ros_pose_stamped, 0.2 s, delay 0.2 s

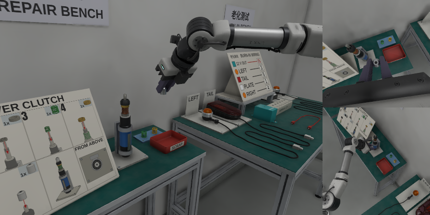R 783 49 1026, 63 11 -77, 19 -98 0, 20. Camera 155 354 1204, 85 -41 -33, -42 -91 4
pose: {position: {x: 0.7830, y: 0.0486, z: 1.0260}, orientation: {x: -0.937, y: -0.088, z: -0.337, w: 0.029}}
gripper: {position: 0.0200}

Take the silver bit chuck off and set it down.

pose: {position: {x: 0.7679, y: 0.0234, z: 0.9355}, orientation: {x: -0.940, y: -0.049, z: -0.337, w: 0.013}}
gripper: {position: 0.0000}
